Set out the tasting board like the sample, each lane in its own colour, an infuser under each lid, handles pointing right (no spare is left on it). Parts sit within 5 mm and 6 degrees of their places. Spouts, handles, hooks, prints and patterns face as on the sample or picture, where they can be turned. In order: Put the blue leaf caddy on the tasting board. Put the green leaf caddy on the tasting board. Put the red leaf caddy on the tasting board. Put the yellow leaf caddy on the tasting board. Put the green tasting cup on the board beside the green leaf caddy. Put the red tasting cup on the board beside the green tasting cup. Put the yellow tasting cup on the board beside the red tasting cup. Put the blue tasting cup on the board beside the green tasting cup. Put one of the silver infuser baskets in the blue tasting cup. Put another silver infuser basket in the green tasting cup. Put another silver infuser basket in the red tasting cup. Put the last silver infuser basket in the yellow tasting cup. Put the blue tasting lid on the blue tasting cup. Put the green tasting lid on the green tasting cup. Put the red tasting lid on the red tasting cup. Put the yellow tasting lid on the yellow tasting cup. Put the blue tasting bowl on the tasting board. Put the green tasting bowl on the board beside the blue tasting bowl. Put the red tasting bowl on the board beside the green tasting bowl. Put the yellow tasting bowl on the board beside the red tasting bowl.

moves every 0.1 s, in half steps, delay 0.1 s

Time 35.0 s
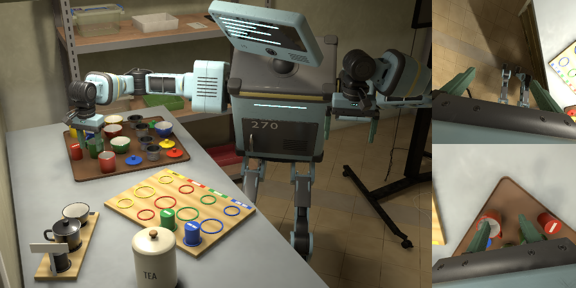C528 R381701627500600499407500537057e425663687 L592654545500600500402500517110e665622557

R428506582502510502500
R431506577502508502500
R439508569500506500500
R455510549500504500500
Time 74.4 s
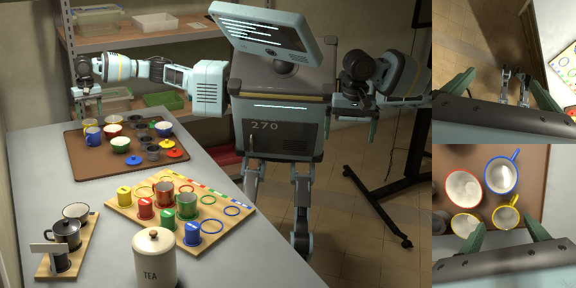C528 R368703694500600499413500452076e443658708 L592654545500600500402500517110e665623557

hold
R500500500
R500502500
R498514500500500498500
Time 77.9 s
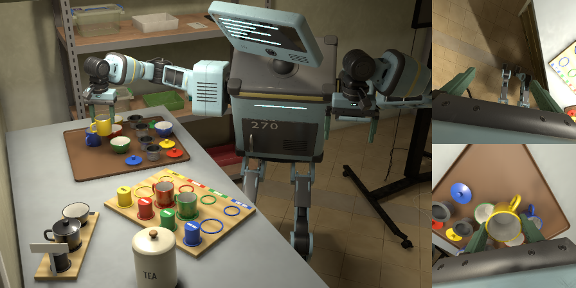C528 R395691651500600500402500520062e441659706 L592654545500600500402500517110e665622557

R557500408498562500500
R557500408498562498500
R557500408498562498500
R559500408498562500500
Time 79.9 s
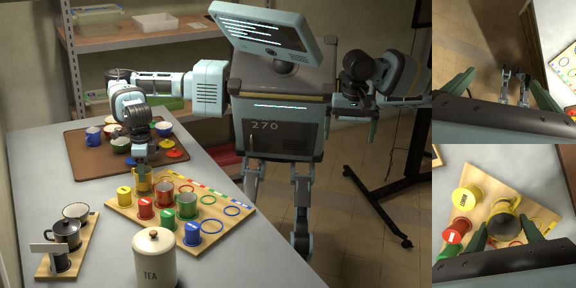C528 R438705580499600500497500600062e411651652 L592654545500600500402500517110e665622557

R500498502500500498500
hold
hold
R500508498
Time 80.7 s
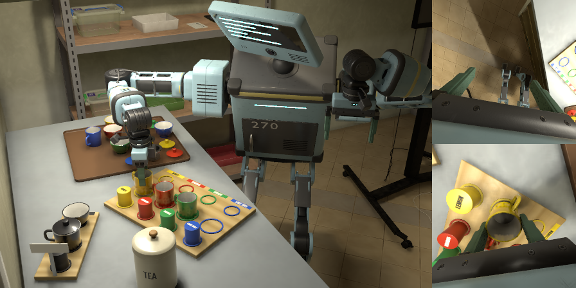C528 R438709580499600500498500600062e411651652 L592654545500600500402500517110e665622557

R500506500
hold
hold
hold
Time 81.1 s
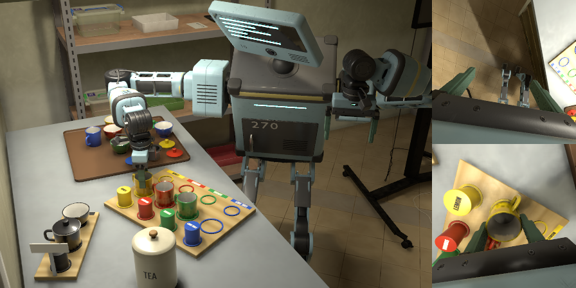C528 R438710580500600500498500600062e411651652 L592654545500600500402500517110e665622557

R500500500500500500511
hold
hold
hold
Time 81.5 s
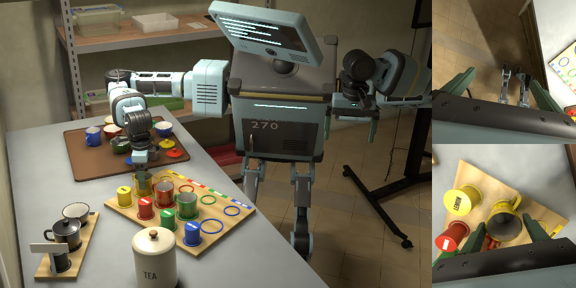C528 R438710580500600500498500600073e411651652 L592654545500600500402500517110e665622557

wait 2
R500482502
R500460502
R498438502
R493426507
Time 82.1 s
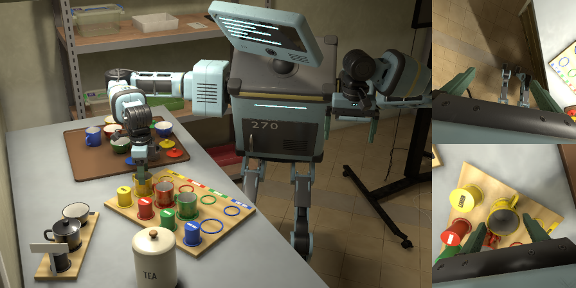C528 R438702580500600500498500600073e411651653 L592654545500600500402500517110e665622557

R479436530500498500500
R461460556
R449486574500496500500
R444502584500494500503
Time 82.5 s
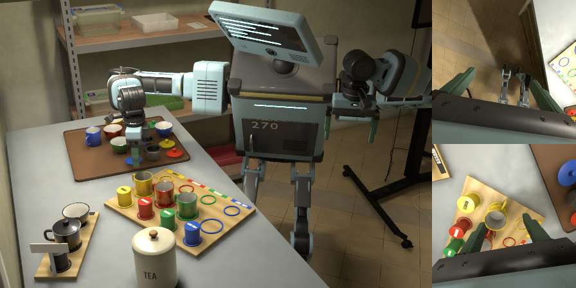C528 R429693593500600499495501600073e414653665 L592654545500600500402500517110e665622557

R440508586500492500500
R440510586502490502500
R440510586502490502500e544518582
R440510586500490500500
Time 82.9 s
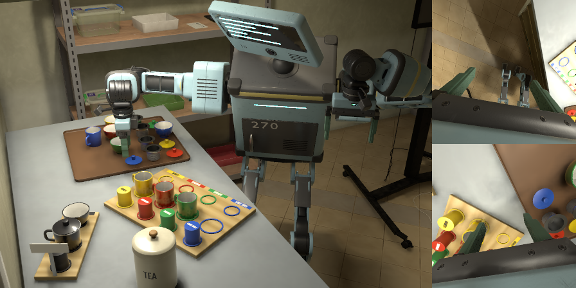C528 R418695610500600499489501599076e423659685 L592654545500600500402500517110e665622557

R441510588500490500500
R442510586502490500500e549502565
R440510584502488502500e546484558
R440510586502488502500e543488548
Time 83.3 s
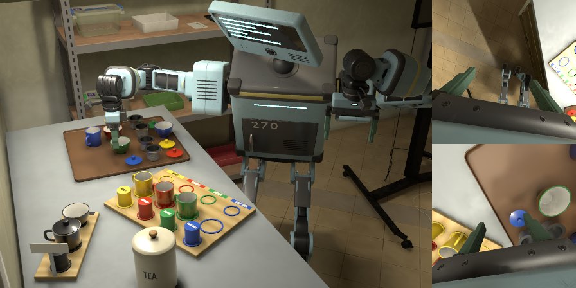C528 R404697632500600500480500598076e433660699 L592654545500600500402500517110e665622557

R440510586500490500500e540498540
R440512586500490500500
R440510586502490502500
R440510586502490502500
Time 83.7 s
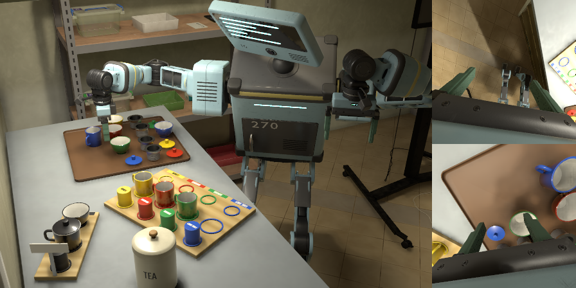C528 R391700651500600500473500596076e441660706 L592654545500600500402500517110e665622557

R440510586500490500500
R440510586500492500500
R446510578500494502500
R453508567502496502500
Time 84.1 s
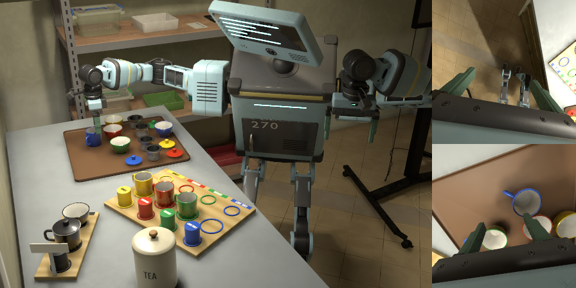C528 R381702667500600499468501595076e444660709 L592654545500600500402500517110e665622557

R467506550
R479504530
R489502513
R496500502500498500500
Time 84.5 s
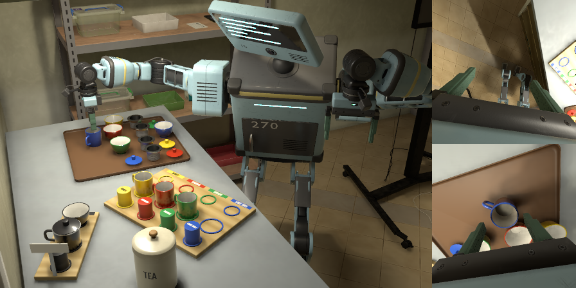C528 R376703674500600500467500595076e444659709 L592654545500600500402500517110e665622557

hold
hold
R500514500
R500530500498500500500
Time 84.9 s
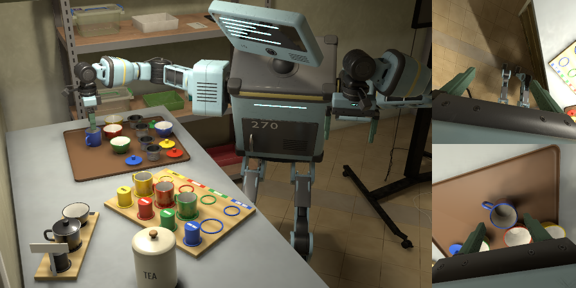C528 R376704674500600500467500594076e444660708 L592654545500600500402500517110e665622557

R500542500
R500544500
R500534500
R500522500
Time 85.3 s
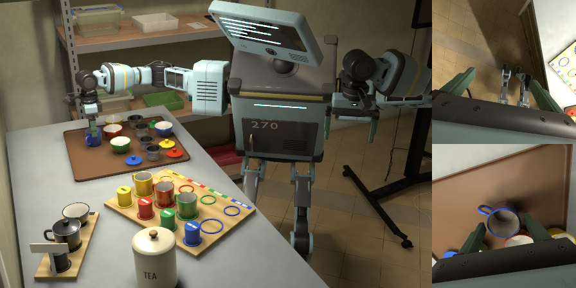C528 R376713674500600499467501594076e445663708 L592654545500600500402500517110e665622557

R500510500
hold
hold
R500500500500500498480
hold
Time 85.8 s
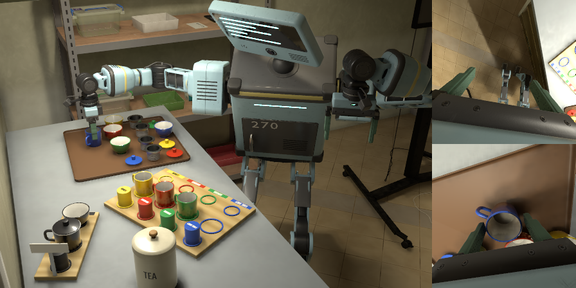C528 R376714674500600499467501594076e445664708 L592654545500600500402500517110e665622557

hold
hold
R500500500500500500492
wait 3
R500478500500500500490
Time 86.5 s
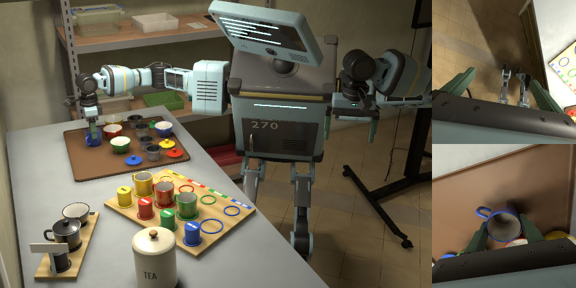C528 R376714674501600499467501594061e444664708 L592654545500600500402500517110e665622557

R502454500
R504430496
R507416489e494464501 Le500500500
R521434472500498500500
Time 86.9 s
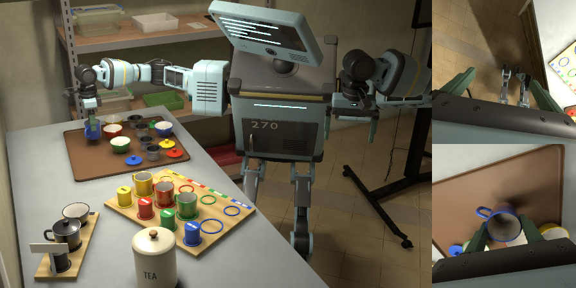C528 R377698673501600499467501594061e444658708 L592654545500600500402500517110e665622557

R539462452500492500500
R556480434500474500500
R566486421500454500500
R570490415500438500500
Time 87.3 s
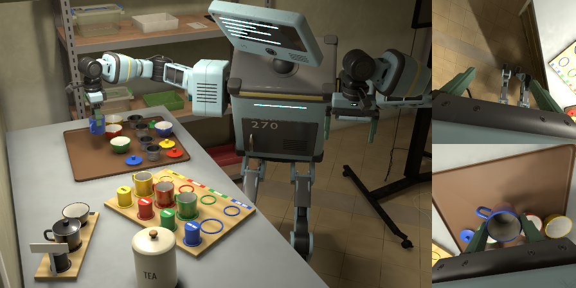C528 R387694660500600499450501586061e444657709 L592654545500600500402500517110e665622557

R572490412500430500500
R573490410500426498500
R571490410500420498500
R572492412500416500500
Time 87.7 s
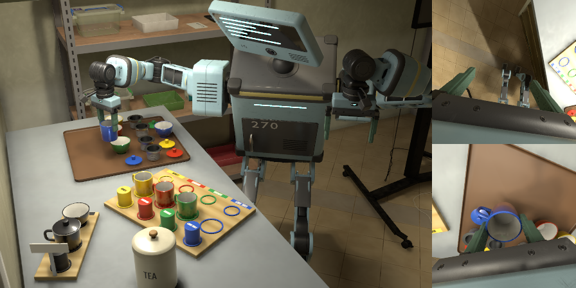C528 R402692641500600500412500547061e439658705 L592654545500600500402500517110e665622557

R572492414500414500500
R570490419500414498500
R568490419500412498500e455488448
R566492421500412500500
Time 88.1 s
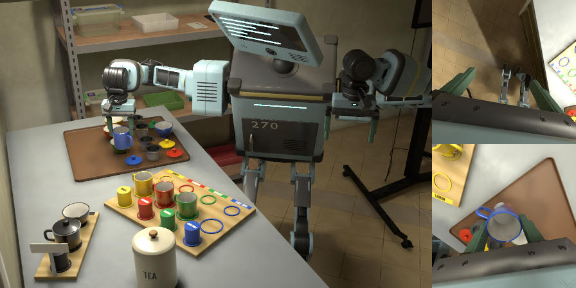C528 R417690623500600500401500484061e430656696 L592654545500600500402500517110e665622557

R567492423500412500500
R565490423500414498500
R565490425500414498500
R563492425500412498500
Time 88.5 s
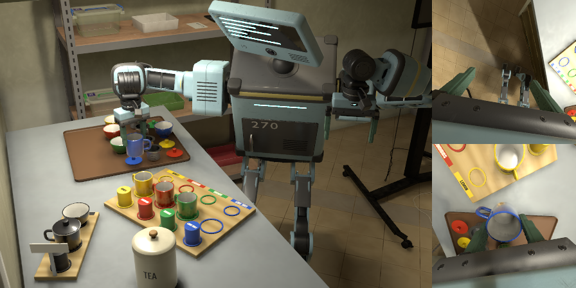C528 R433688604500600500438500421061e419654679 L592654545500600500402500517110e665622557

R563492425500412498500
R565490425498414500500
R567490425498414500500
R565490425500414498500
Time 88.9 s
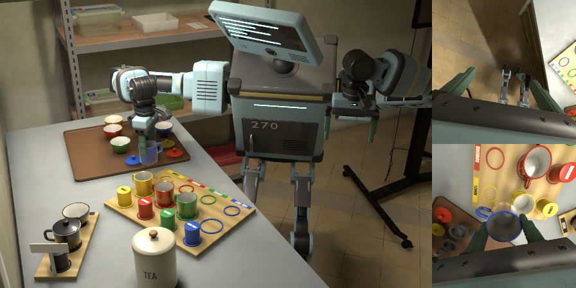C528 R445686589499600500491500400061e412650656 L592654545500600500402500517110e665622557

R567490423500414498500
R569490423500414500500
R570490420500414500500
R572490418500414498500e520478381
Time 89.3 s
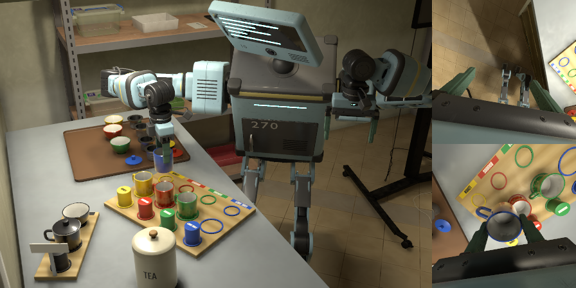C528 R460684572500600500553500415061e412643630 L592654545500600500402500517110e665622557

R574490416500416498500
R574490418498420498500
R576488416498424500500e548466397
R576488416498430500500e558472398
